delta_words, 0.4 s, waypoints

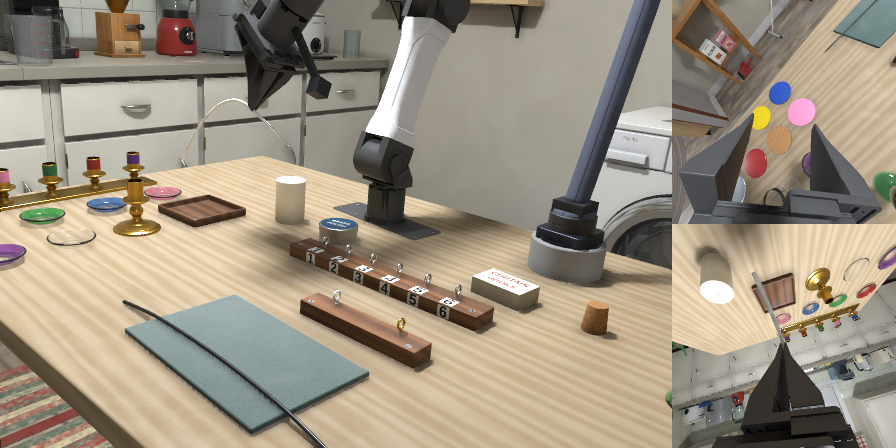R -111 130 934, -54 77 34, -66 -14 -74, 2. L 267 150 366, -70 63 -33, 9 55 83, 75. Camera 326, 2 31 95, 100 -5 0

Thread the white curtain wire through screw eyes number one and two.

R left 4 down 47 away 10 tipaway 3 cw 1 tipright 7 close 2 L right 0
